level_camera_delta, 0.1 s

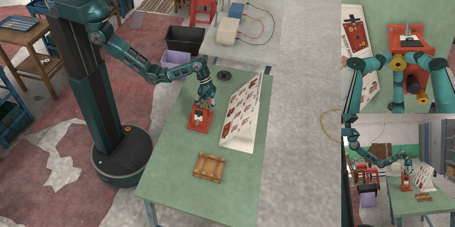R 167 1027 967, 0 100 0, -64 0 77, 25, tips 0 -21 153, 18 11 153, -18 10 153. Base. Camera 1233, -2 75 66, 100 2 0

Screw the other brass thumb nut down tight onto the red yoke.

R499501501500546500483t500514493i482489489m518490489 B500500500
